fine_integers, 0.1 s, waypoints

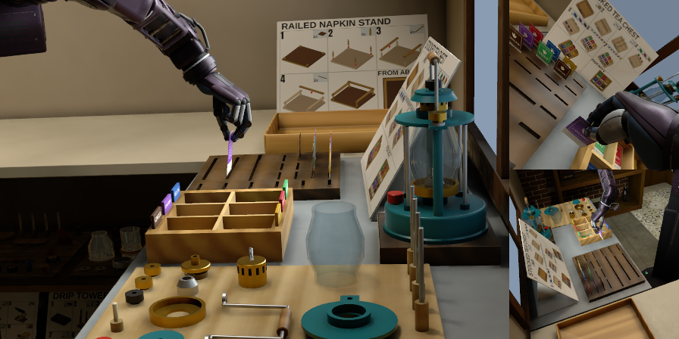R 337 -375 958, -5 5 -100, 79 -60 -7, 0, tips 13 34 104, 20 46 105, 6 46 105, -9 35 49, -18 34 44. Base. Camera -390 -1686 1263, 49 84 -24, 85 -52 -6
33707,-37484,95815,-27538,-13648,427,0,1285,3417,10449,1978,4645,10528,585,4627,10479,-871,3461,4905,-1794,3356,4421,0,0,0

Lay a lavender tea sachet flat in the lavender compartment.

26830,-42087,96408,-27788,-13868,332,0,1356,4169,10153,1908,4314,10407,542,4330,10344,-799,3389,4955,-1757,3361,4412,4,2,1
